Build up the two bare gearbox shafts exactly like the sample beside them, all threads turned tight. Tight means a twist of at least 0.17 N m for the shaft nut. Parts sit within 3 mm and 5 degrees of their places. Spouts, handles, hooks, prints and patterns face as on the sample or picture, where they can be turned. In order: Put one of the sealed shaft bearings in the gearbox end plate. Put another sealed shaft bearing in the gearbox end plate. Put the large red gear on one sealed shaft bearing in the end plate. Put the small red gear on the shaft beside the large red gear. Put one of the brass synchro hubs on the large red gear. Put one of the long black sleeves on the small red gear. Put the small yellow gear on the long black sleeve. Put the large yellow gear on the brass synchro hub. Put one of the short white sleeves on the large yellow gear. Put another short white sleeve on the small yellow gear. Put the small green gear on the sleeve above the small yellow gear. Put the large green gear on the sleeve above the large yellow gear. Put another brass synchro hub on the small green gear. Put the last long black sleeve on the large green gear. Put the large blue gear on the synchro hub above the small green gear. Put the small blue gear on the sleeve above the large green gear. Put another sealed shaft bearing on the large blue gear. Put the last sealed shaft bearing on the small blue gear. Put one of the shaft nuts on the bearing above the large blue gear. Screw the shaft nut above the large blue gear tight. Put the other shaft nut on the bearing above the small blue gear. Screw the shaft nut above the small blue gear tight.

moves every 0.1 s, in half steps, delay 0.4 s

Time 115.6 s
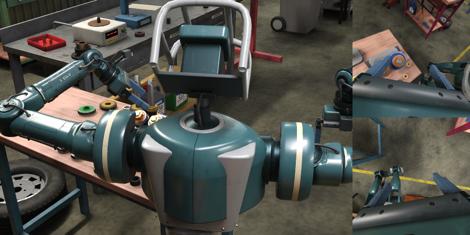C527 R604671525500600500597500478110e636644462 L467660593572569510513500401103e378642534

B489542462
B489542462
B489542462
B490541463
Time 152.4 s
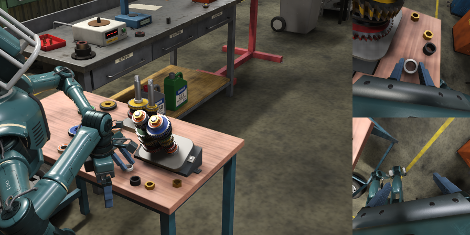C527 R445691510500600500532500405110e411664448 L449738616562570463449500414037e374683697

L507442569500460500500
L507442569501462502500
L507442569501462502500
L507444569500462500500e487468506
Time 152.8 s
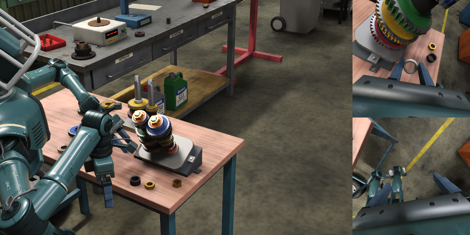C527 R445691510500600500532500405110e411664448 L450722625567569475465500406037e369675700

L507444569500462500500
L505442570501462502500
L505442570501460502500
L507442569502462499500
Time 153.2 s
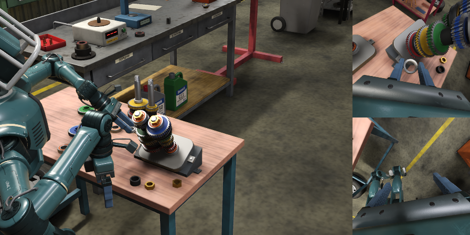C527 R445691510500600500532500405110e411664448 L451708642572570497497499400037e364668703

L507442569502462499500
L504442569501462502500
L506442567501462502500
L508442571502462499500
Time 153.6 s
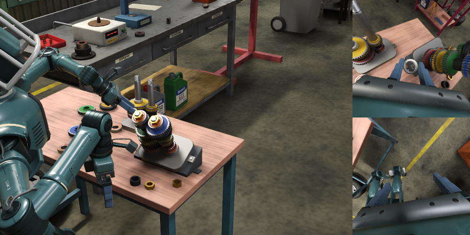C527 R445691510500600500532500405110e411664448 L452695658569570518526499403037e363663703

L512448575502462499500
L529468580500468500500e515480493
L546492579500478500500
L547510565502488499500
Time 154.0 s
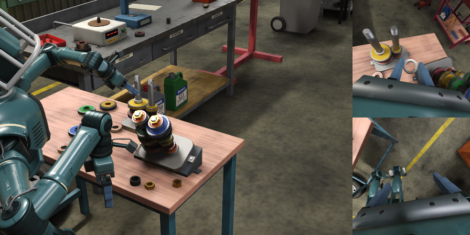C527 R445691510500600500532500405110e411664448 L453682672561570537552500415037e365658702

L541520547
L530518530
L519514518
L512506508
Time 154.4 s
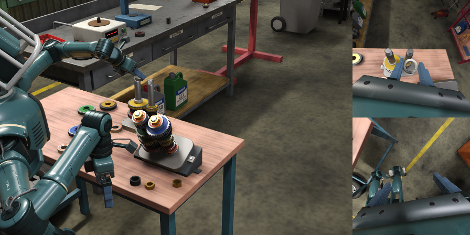C527 R445691510500600500532500405110e411664448 L459677687553570548568500427037e368656700

L507504505
hold
hold
hold
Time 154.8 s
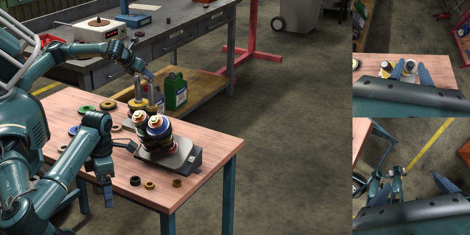C527 R445691510500600500532500405110e411664448 L465680695552570550569500428037e370658700

L504506502
L508514504
L507524502
L502528499
L499530498
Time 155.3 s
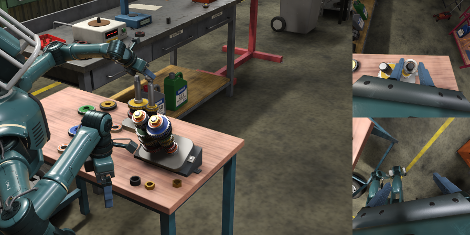C527 R445691510500600500532500405110e411664448 L466681696552569550569500428037e371658700

L500534500
L500544500
L499558498
L499572498
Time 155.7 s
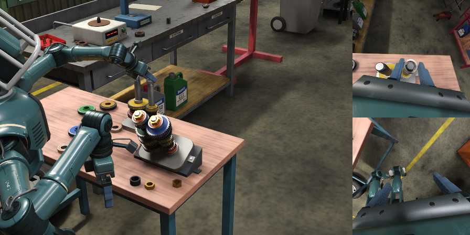C527 R445691510500600500532500405110e411664448 L468686696552569550569500428037e371661700

L499580498
L499570498500500503500e498518501
L499554498
L499534498
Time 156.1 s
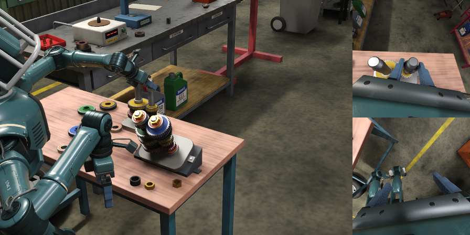C527 R445691510500600500532500405110e411664448 L467695696552569550569500428037e371664700

L499522498
L499514498
hold
hold
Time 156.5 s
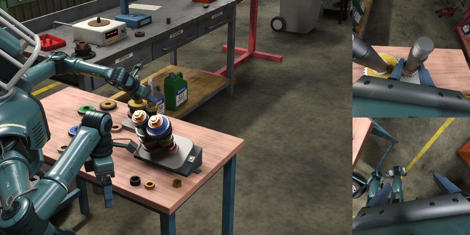C527 R445691510500600500532500405110e411664448 L468711696552569550569500428037e371669700

L499508498500502503490
L499502498500500503510
L499502498498500504504
L500498500498500501505
hold
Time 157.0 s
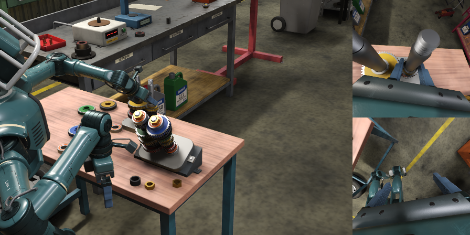C527 R444691510500600500532500405110e411664448 L468711696553569550569500428037e370669700

hold
hold
L499498498
L490496490
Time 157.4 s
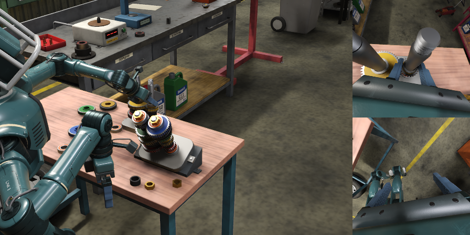C527 R445691510500600500532500405110e411664448 L467711696552570550569500428046e370669700

L478492479
L457484460
L442478441500504500500
L442484431500514500500
L451494429500524500500e469494510
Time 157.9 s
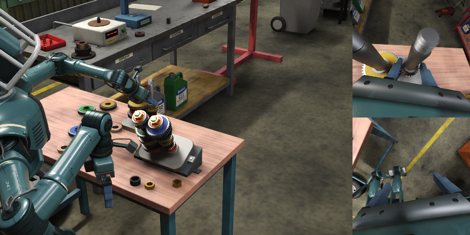C527 R445691510500600500532500405110e411664448 L466711694552570550569500428046e369669701

L468508438498532501500e471494508
L483516450498536501530
L490520456500538500500
L490518456500540500500
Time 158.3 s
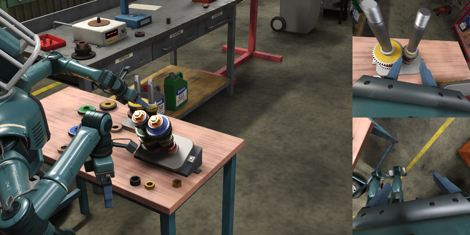C527 R445691510500600500532500405110e411664448 L455707682556569546564500423046e363668703

L490518456500538500500
L492518458500538500500
L493518457500538500500
L490518456499538498500
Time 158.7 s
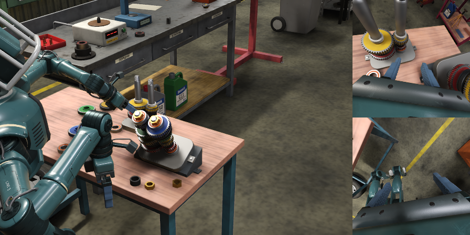C527 R445691510500600500532500405110e412664448 L451710672564570532544500410058e359668704

L489518455497538500500
L489518458498538501500
L490518456500538500500
L488518456499536498500e493496501
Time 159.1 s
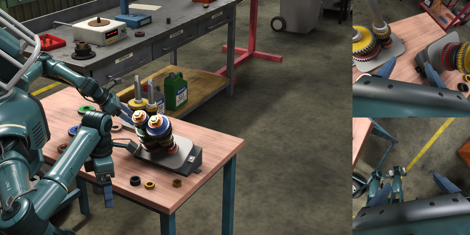C527 R445691510500600500532500405110e412664448 L449714661571570510513501401076e352670705

L482516455499536498500
L477516452500538500500
L470518447500538500500
L463518442499538498500
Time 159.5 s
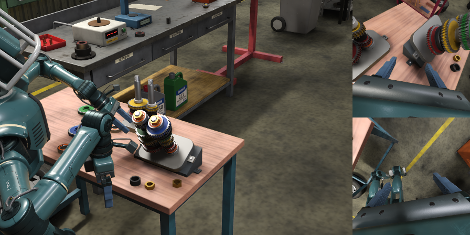C527 R445691510500600500532500405110e412664448 L447718652571570489485500401076e350670705

L457516440499538498500
L451516439500538500500
L447518437500538500500
L445518439498536501500
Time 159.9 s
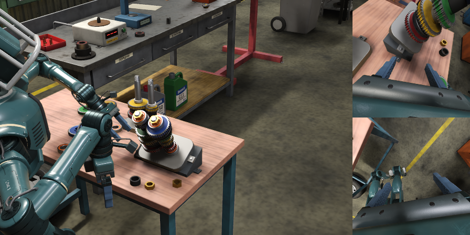C527 R445691510500600500532500405110e411664448 L441722641565570470458500409076e348671705

L453514448498530501500e512496498
L464510459500522500500
L476506473500514500500
L485504484500510500500
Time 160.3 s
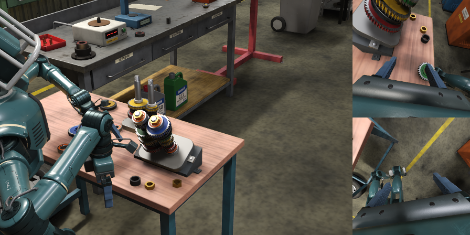C527 R445691510500600500532500405110e411664448 L431726627554569452434500425076e348672705

L492502491500506500500
L496502495
hold
hold
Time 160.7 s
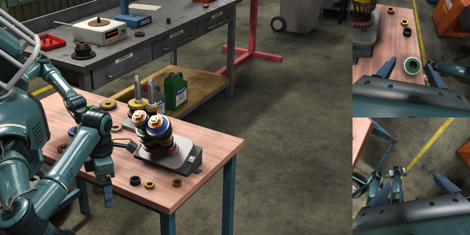C527 R445691510500600500532500405110e411664448 L423728620546570445423500436076e350671705

hold
L502512493
L507526487
L507540484
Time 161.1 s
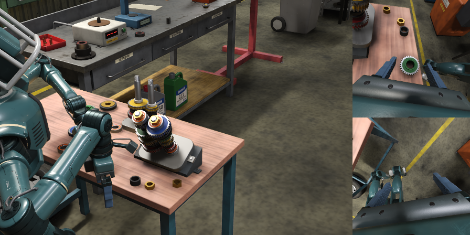C527 R445691510500600500532500405110e411664448 L423729619545570444422500437076e350671705

L506548488500502500500
L502542493
L500530497
L500516500
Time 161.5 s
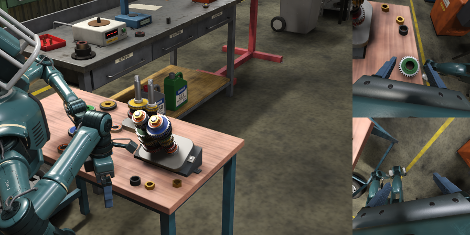C527 R445691510500600500532500405110e411664448 L424734616545570444422500437076e354675704

L500506500
hold
L500500500500500500460
L500500500500500500460
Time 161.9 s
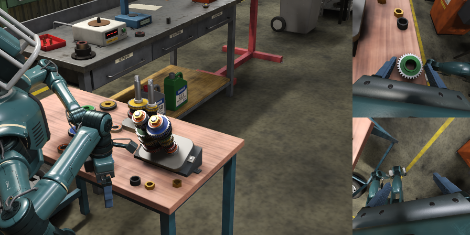C527 R445691510500600500532500405110e411664448 L424741616544570444422500438076e356678703

L500500500500500500460
L500500500500500500460
L499500498500500500490
L499500498500500500490
L500500500500500500490
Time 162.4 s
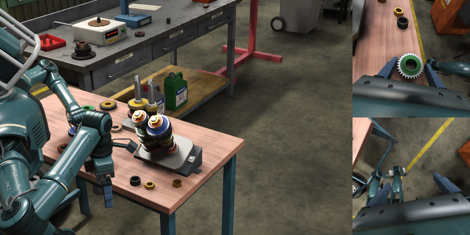C527 R445691510500600500532500405110e411664448 L424741616545570444422500438062e356678703

hold
hold
hold
hold
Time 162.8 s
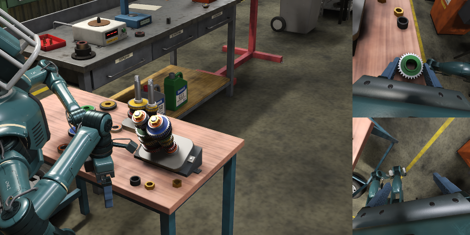C527 R445691510500600500532500405110e411664448 L424741615545570444422500438061e356679703

L500484500
L503468503500498500500
L516444513499494498500
L531428529499488498500e487460506
Re499500498 L546434545500480500500e491462505
L559448557500474500500
L563456565500470500500
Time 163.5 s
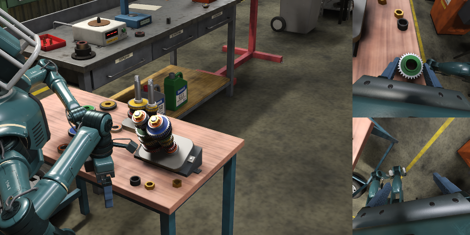C527 R445691510500600500532500405110e411664448 L425737616545570444422500437061e355676704

L559452570502466499500
L550450568502464499500
L542450564499462498500
L533450560499462498500
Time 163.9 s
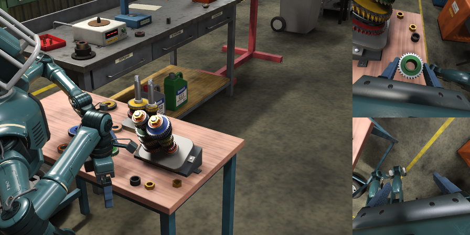C527 R445691510500600500532500405110e411664448 L435724627553570452434499425061e353669705

L527450558500464500500
L522450556500464500500
L521450558502464499500e499480498
L521450558502464499500
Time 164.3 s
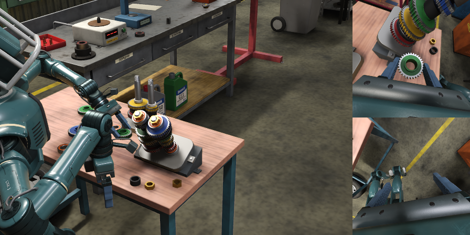C527 R445691510500600500532500405110e411664448 L445713641564570468457499410061e351667705

L522448556500464500500
L522450556500464500500
L522450556500462500500
L520448556502462499500
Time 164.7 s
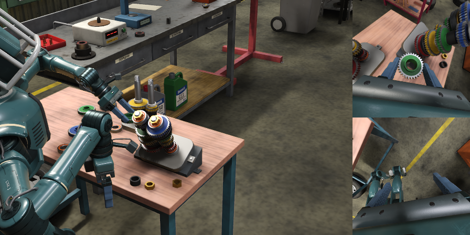C527 R445691510500600500532500405110e411664448 L450703654571570488483500401061e351663705

L520448556502464499500
L521448558500464500500
L521450558500464500500e531476490
L520450556502464499500e528472490
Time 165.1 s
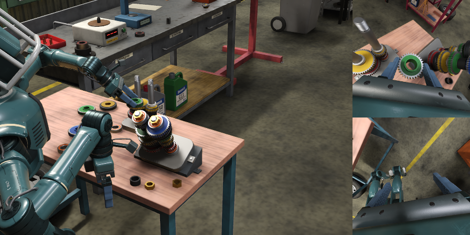C527 R445691510500600500532500405110e411664448 L455692666571570508511499401061e354660704

L520456556502464499500e530474489
L522472556500464500500
L524488555500464500500
L519502546502470499500
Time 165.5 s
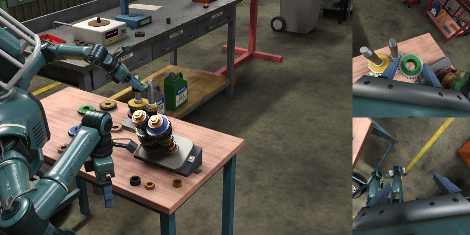C527 R445691510500600500532500405110e411664448 L459681678566570527538500407061e360655703

L515512534502478499500
L510514522500486500500
L506510513500492500500
L502502506
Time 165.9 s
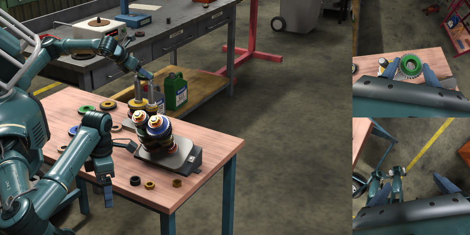C527 R445691510500600500532500405110e411664448 L464676691557570543561500421061e367653700

L501500504502498499500
hold
hold
hold
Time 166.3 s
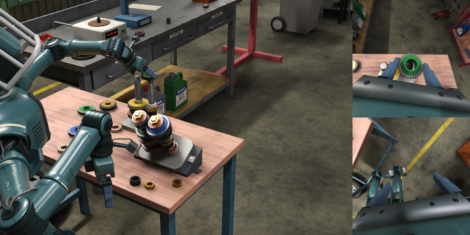C527 R445691510500600500532500405110e411664448 L466679695552570549568500427061e370653699

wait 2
L502506499
L504516499
L504526499
L500530500
